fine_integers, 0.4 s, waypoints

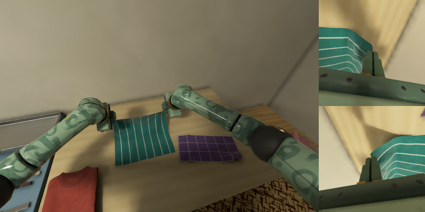R 650 -33 913, 48 27 -83, -82 -21 -54, 2. L 582 227 913, 55 -1 -83, 82 21 54, 2. Base. Head 0 42. Camera 142 0 1403, 74 0 -67, 0 -100 0
64961,-3304,91309,-20784,15457,-3197,181,58174,22724,91331,16659,20483,4932,176,0,0,0,8,7322

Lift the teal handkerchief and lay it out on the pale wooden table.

55361,-5163,85151,-20064,14511,-3934,305,48062,20724,85258,15959,19817,6265,17,-8,1,0,8,7331
